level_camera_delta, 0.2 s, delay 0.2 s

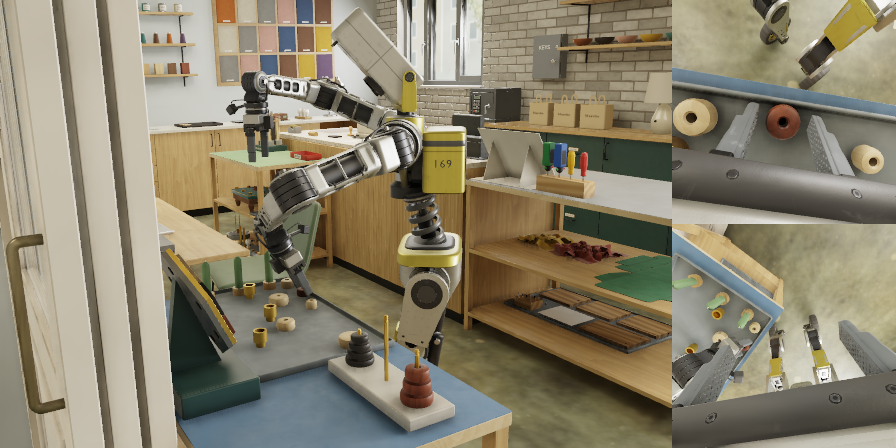R -230 235 1892, 0 100 0, 19 0 98, 110. L -104 566 1676, 38 90 19, 45 0 -89, 53. Base. Camera 1417, -1 23 97, 100 3 0

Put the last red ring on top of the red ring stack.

R500500500 L500507500500500501500 B500500500
